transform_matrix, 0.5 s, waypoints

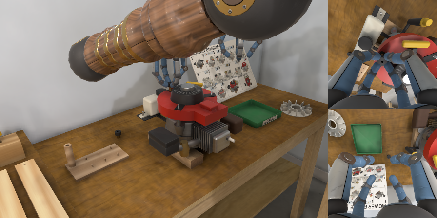R 674 -300 1052, 0 0 -100, 64 76 0, 65, tips 0 -42 178, 42 0 179, 0 42 179, -42 0 179. L 709 11 981, -1 0 -100, -9 -100 0, 20, tips 0 20 177, 20 0 177, 0 -20 177, -19 0 177. Base. Camera -173 508 1373, 79 -41 -45, -48 -88 -4
right matrix: -0.765 0.644 -0.003 0.674 0.644 0.765 -0.003 -0.300 0.000 -0.004 -1.000 1.052; gripper: 0.065; thumb: 0.000 -0.042 0.178; index: 0.042 0.000 0.179; middle: 0.000 0.042 0.179; ring: -0.042 0.000 0.179
left matrix: 0.996 -0.087 -0.007 0.709 -0.087 -0.996 0.000 0.011 -0.007 0.001 -1.000 0.981; gripper: 0.020; thumb: 0.000 0.020 0.177; index: 0.020 0.000 0.177; middle: 0.000 -0.020 0.177; ring: -0.019 0.000 0.177
base: 0.000 0.000 0.000

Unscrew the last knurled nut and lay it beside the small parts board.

right matrix: -0.765 0.644 -0.003 0.675 0.644 0.765 -0.003 -0.300 0.000 -0.004 -1.000 1.052; gripper: 0.064
left matrix: 0.997 -0.075 -0.003 0.709 -0.075 -0.997 0.002 0.010 -0.004 -0.002 -1.000 0.983; gripper: 0.005; thumb: 0.000 0.009 0.171; index: 0.004 0.002 0.168; middle: 0.002 -0.003 0.168; ring: -0.004 0.000 0.168
